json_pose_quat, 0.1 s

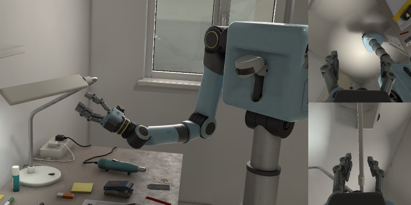R 532 -385 379, 69 -50 53, -22 55 80, 46. L 267 331 576, 0 0 -100, 0 -100 0, 104. Camera 1210 811 703, -62 -75 -23, -78 63 5
{"right": {"position": [0.532, -0.385, 0.379], "rotation": [0.833, 0.391, 0.286, 0.268], "gripper": 0.046}, "left": {"position": [0.267, 0.331, 0.576], "rotation": [0.000, -1.000, 0.000, 0.000], "gripper": 0.104}}

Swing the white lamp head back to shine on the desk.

{"right": {"position": [0.532, -0.383, 0.382], "rotation": [0.836, 0.382, 0.287, 0.269]}}
